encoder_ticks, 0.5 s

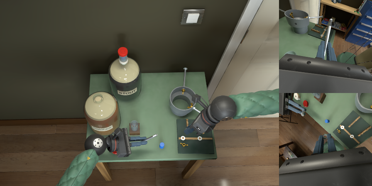R joints 95 30 -87 118 -84 66 -131, 621 109 225, 1 45 -89, 63 -70 -34, 13. L joints 60 77 -70 116 -31 52 -81, 633 291 144, 0 -94 -34, -100 0 0, 8. Torso joints 554. Base. Camera 299 372 1297, 44 -8 -90, -19 -98 0
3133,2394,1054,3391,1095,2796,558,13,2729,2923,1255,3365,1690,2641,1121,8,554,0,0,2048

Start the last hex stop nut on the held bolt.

3055,2338,1102,3347,1040,2636,280,0,2733,2925,1257,3367,1690,2642,1126,0,549,0,0,2048
